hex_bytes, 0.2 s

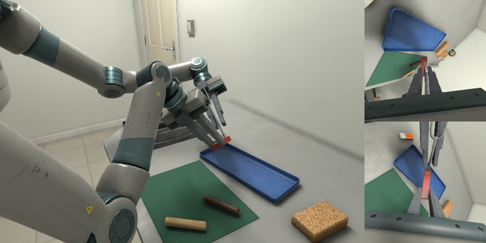R 79 346 607, 60 79 11, 78 -55 -31, 21. L 100 328 695, 19 52 -83, 87 -49 -11, 16. Camera 476, -2 41 91, 100 6 0

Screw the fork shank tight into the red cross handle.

8017FF800800800800FFF8067E68015887FD3A6E05
